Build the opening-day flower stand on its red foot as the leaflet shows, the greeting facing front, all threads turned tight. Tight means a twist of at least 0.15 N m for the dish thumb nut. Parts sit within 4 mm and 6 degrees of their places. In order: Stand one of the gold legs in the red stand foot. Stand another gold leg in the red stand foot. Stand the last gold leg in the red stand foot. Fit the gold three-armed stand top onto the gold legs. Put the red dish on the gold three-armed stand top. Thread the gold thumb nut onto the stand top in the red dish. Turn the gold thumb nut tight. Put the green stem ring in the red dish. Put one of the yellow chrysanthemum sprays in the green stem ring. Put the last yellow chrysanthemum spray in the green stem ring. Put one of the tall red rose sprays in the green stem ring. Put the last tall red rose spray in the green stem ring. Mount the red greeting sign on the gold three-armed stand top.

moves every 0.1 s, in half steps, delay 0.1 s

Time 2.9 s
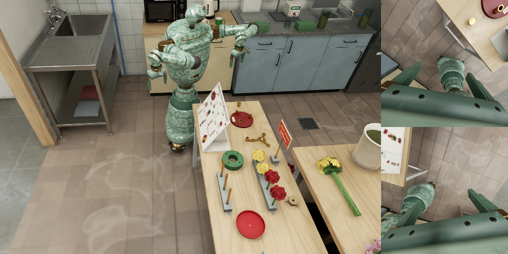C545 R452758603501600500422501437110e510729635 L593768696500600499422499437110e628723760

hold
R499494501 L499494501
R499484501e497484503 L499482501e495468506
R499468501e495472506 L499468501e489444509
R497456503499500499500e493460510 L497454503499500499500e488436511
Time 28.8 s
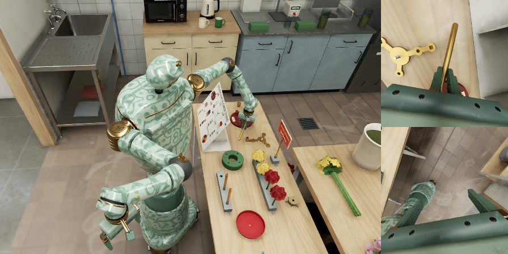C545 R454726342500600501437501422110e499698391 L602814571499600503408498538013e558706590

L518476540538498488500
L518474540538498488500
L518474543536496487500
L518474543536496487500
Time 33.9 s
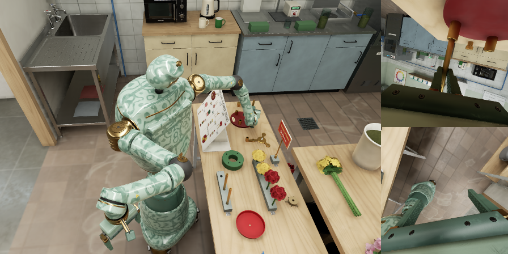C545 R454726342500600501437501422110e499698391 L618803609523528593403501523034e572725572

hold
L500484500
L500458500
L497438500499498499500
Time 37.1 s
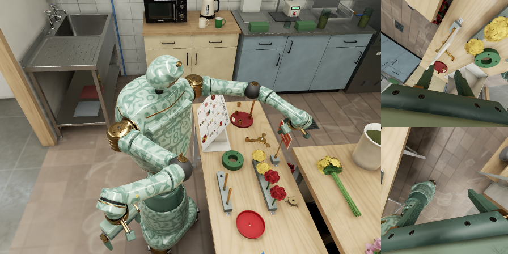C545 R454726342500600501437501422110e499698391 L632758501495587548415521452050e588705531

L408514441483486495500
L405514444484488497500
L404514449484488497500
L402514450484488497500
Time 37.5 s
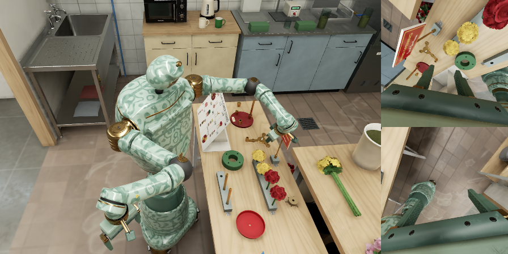C545 R454726342500600501437501422110e499698391 L612761489495593537421519442050e588704536

L404512452484488497500
L402512450486488495500
L404512449486490495500
L405514447484490497500
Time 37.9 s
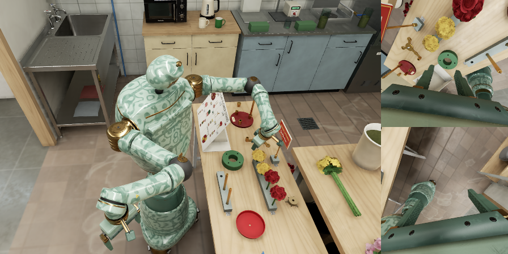C545 R454726342500600501437501422110e499698391 L591764478496596526427515434050e588704535

L406518446483488495500
L410524441483488495500e501522469
L416530438483488495500e499530459
L424540438481486494500e496536453
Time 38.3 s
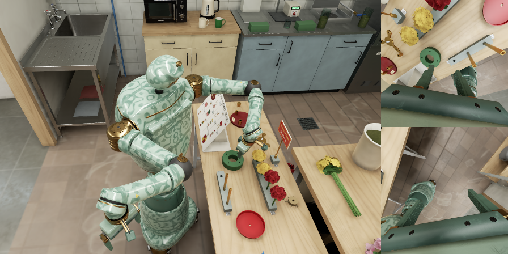C545 R454726342500600501437501422110e499698391 L572768465498599515433509426050e588708527

L434554439481486494500
L450568450481488494500
L471576469486490495500
L488576487490494496500
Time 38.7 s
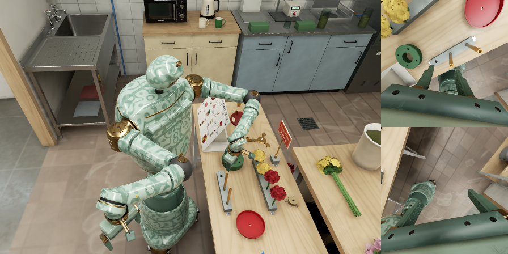C545 R454726342500600501437501422110e499698391 L559780453501600502441503419050e586718518

L497568497
L500560503
L499556504
L499540504
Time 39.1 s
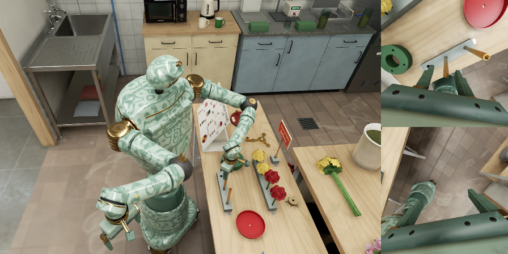C545 R454726342500600501437501422110e499698391 L559796452502600500443501418050e583727519

L499518501
hold
hold
hold
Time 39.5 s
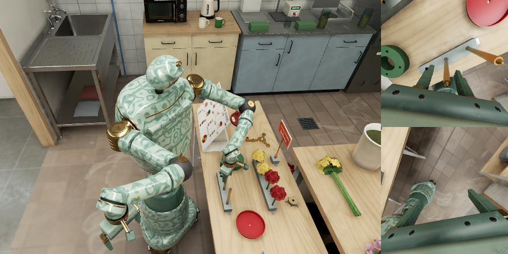C545 R454726342500600501437501422110e499698391 L558799452502600499443501418050e583728519

L497498497
L494496495
hold
L499498499
L500500500500500500460
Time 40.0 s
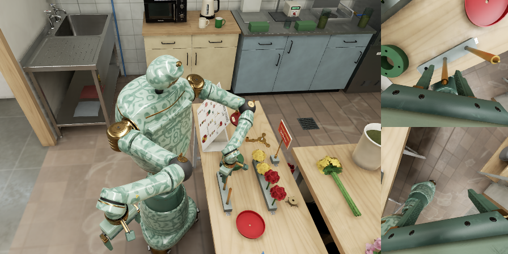C545 R454726342500600501437501422110e499698391 L558798451502600499443501418050e583728518

L500500500500500500460
L499500501500500500462
L499498501
L499494501
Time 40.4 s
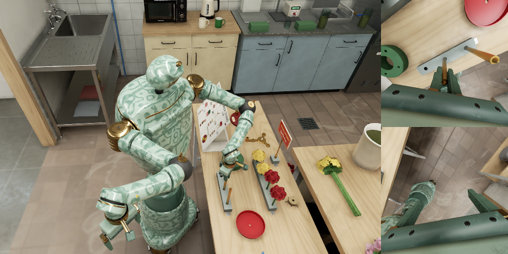C545 R454726342500600501437501422110e499698391 L558799451502600499443500418013e583728518

L500472500
L502446504
L507434528500498500500
L516438557500494500500
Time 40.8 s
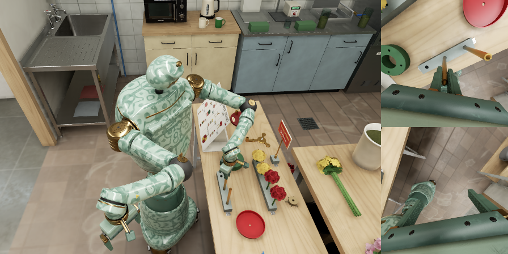C545 R454726342500600501437501422110e499698391 L558791452502600499443500418013e585722521

L523454579500492500500
L531472595501492501500
L534484600501492501500
L538490601500492500500
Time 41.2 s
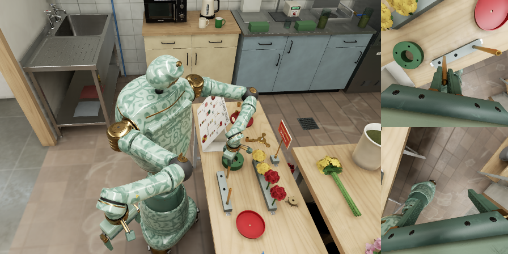C545 R454726342500600501437501422110e499698391 L564782470502600498448500415013e586716542

L540496600500492500500
L541498598501492501500
L542498600503492500500
L542498600501492499500
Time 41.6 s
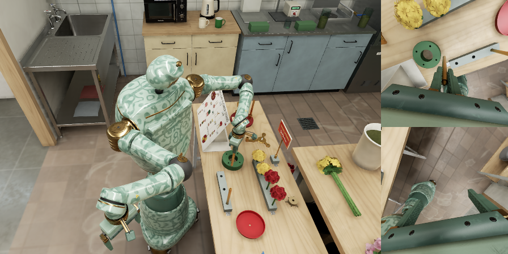C545 R454726342500600501437501422110e499698391 L573781491502600499453500412013e578712566

L541498598500492500500
L540498600500490500500
L537498600500490500500
L533498602500492500500
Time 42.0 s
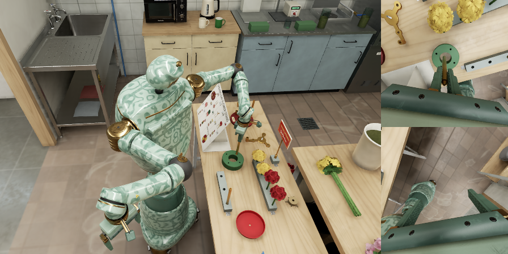C545 R454726342500600501437501422110e499698391 L584781515502600498460499409013e565706584

L528498603500492500500
L523500604501492499500
L519498605501492499500
L516498605500492500500
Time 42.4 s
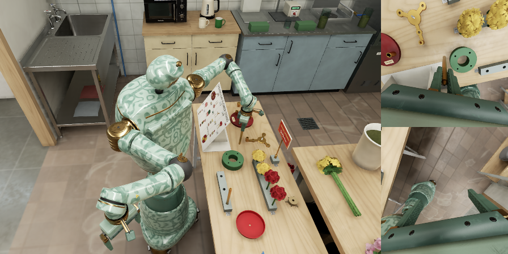C545 R454726342500600501437501422110e499698391 L589781535503600498464500407013e551700596

L510498606501492501500e439480532
L506498604501492501500e441486527
L502498606500492500500e442486523
L499498606500492500500e442488520
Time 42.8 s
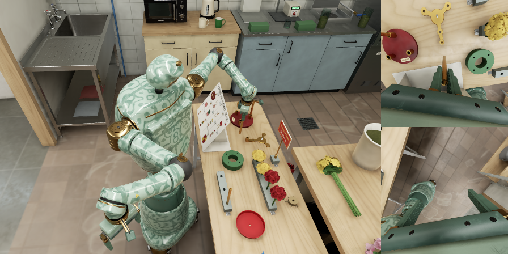C545 R454726342500600501437501422110e499698391 L591781558502600499470499405013e537696602

L499498606501492499500
L499498606501492499500
L499498606500492500500
L499500606500492500500e472506507
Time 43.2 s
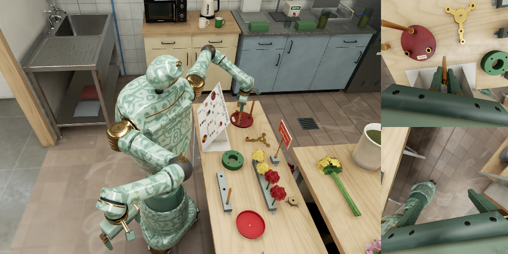C545 R454726342500600501437501422110e499698391 L592780581503600498476499403013e528694605

L502500606500492500500e478514507
L504500606500492500500e489514503
L509502604503492500500e501516501
L510506597503492500500
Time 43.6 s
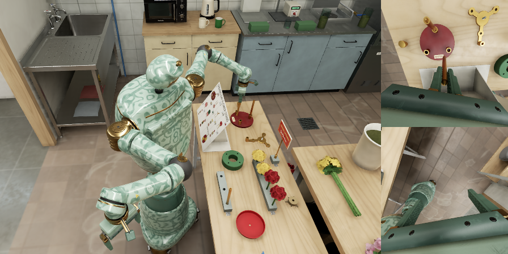C545 R454726342500600501437501422110e499698391 L593781608503600498482499402013e525697606

L510510576501494499500
L508512551501496499500
L506506524
hold
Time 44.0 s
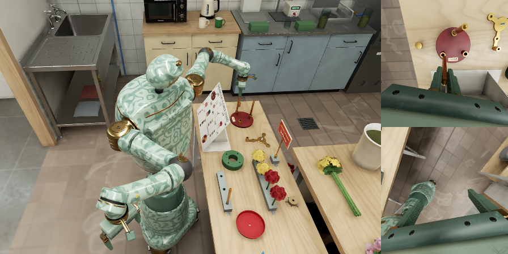C545 R454726342500600501437501422110e499698391 L595783620503600498486499401013e528700606

hold
hold
L501508499501500501500
L504518498
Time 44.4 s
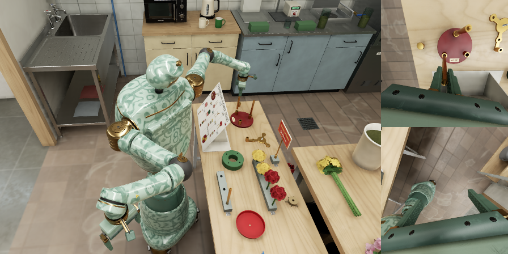C545 R454726342500600501437501422110e499698391 L595783620503600499486500401013e528700605

L504518498
L501512499
L499512499
L497518500
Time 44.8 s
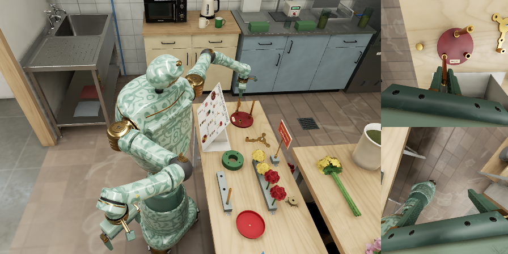C545 R454726342500600501437501422110e499698391 L596787619503600500486500401013e530701605

L500528500
L500536500
L500532500
L500524500
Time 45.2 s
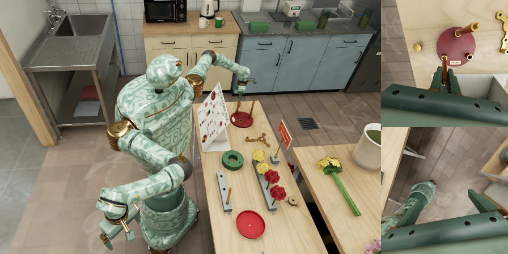C545 R454726342500600501437501422110e499698391 L596794619503600499486500401013e533704604

L499512501
hold
hold
L500498500
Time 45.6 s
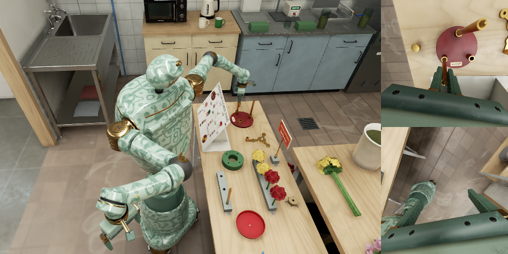C545 R454726342500600501437501422110e499698391 L596796619503600499486500401013e534705604

L500498500500500500522
hold
hold
hold
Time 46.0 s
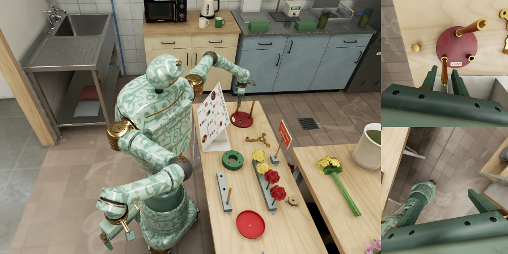C545 R454726342500600501437501422110e499698391 L596796619503600499486500401035e534705604

L500496500
L500472500
L499446499
L497428495e472474507
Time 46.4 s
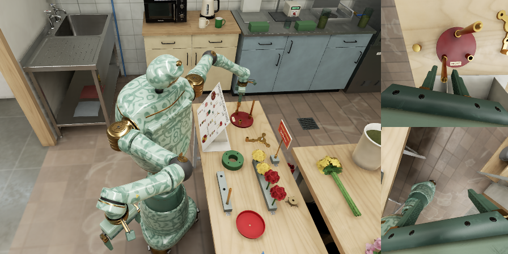C545 R454726342500600501437501422110e499698391 L596788619503600499486500401035e531702605

L496424486499498501515e471474506
L490436454e469468505
L486454420e470464503
L485472400e477470501
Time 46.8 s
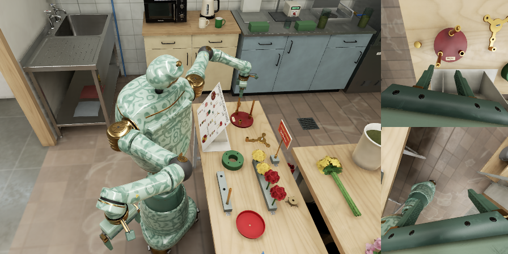C545 R454726342500600501437501422110e499698391 L594776607503600499486500401050e525695606

L483484393500500500500e490476499
L481492392e496484499
L481496392
L481498392499498501500
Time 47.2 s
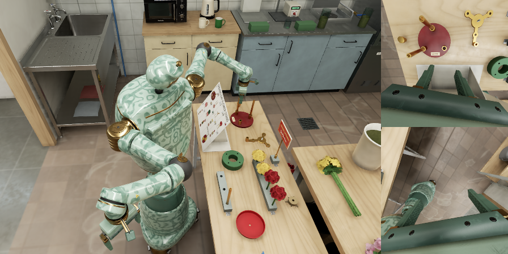C545 R454726342500600501437501422110e499698391 L590774587503600500486500401050e524691605

L480500391e524494494
L481500392e529502494
L481500392e541504491
L481500392e549506487
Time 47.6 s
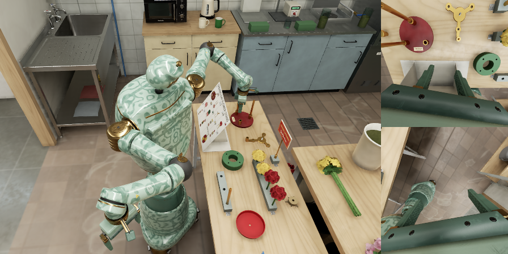C545 R454726342500600501437501422110e499698391 L585774560502600500487500401050e531690604

L483500393e554514484
L483500393
L483500393500498500500
L481500395
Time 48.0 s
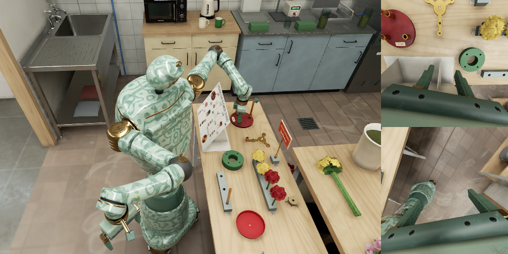C545 R454726342500600501437501422110e499698391 L581775540502600500488500401050e545694599

L481500395
L481500395
L483500393
L483500393
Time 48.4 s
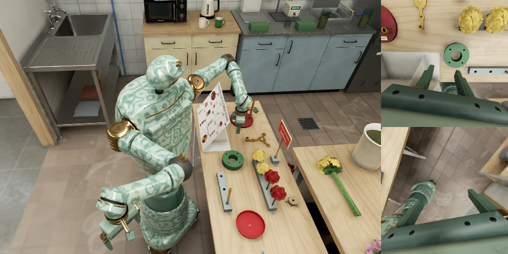C545 R454726342500600501437501422110e499698391 L577775514502600500488500401050e563704587

L481500392e576548412
L481500392499498499500
L483500393
L481502395
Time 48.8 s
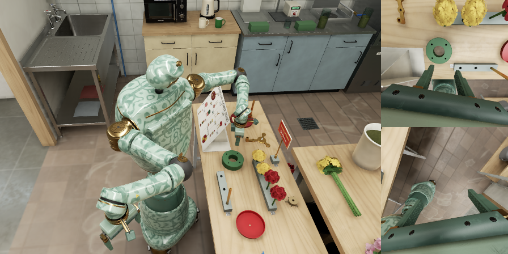C545 R454726342500600501437501422110e499698391 L572775491502600500489500401050e578714566

L481500395500500500500
L481498395
L481500395
L483500393499500499500
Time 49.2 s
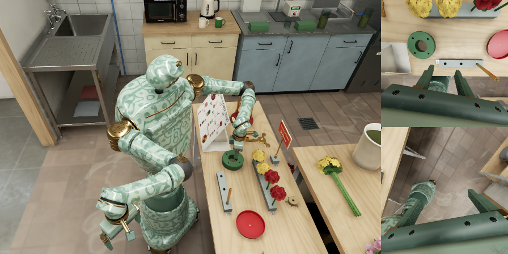C545 R454726342500600501437501422110e499698391 L568775468502600500489501401050e585719541

L481500395
L481504395499498499500
L481508395
L483516396
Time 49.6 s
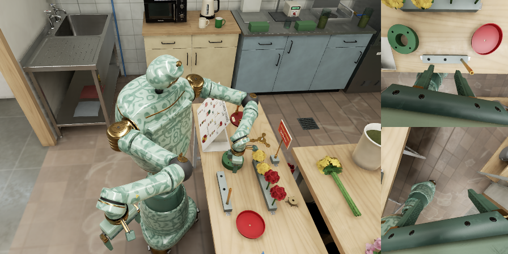C545 R454726342500600501437501422110e499698391 L564776444502600501490501400050e585720516

L483526402
L487544427e469538435
L493560456
L498566482
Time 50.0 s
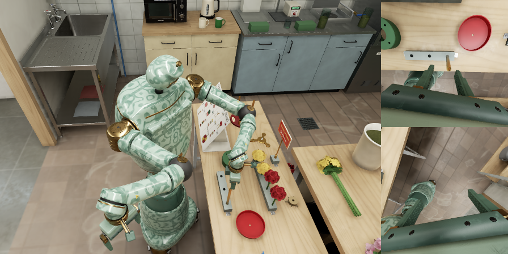C545 R454726342500600501437501422110e499698391 L561785431502600501490501400050e578727501

L500564497
L502560504
L502550504
L501530501
